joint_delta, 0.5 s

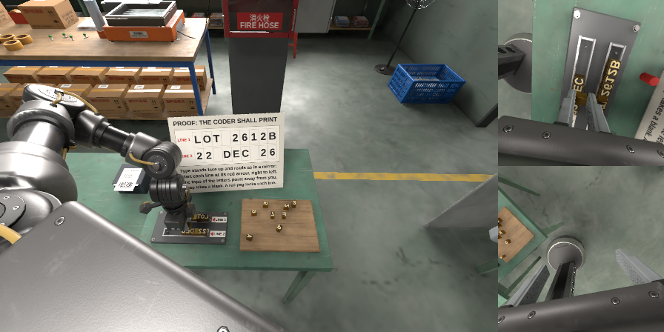R joints -35 145 34 124 -53 27 165, 441 -317 396, 0 0 -100, 0 -100 0, 110. L joints 71 61 -114 126 -60 -31 84, 305 369 67, 0 0 -100, 91 42 0, 19. Torso joints 912. Base. Head 28 50. Camera 118 36 744, 57 30 -77, 47 -88 0

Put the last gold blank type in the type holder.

R500501500501500499501500 L470565498494547492424491 B500500500 E500500
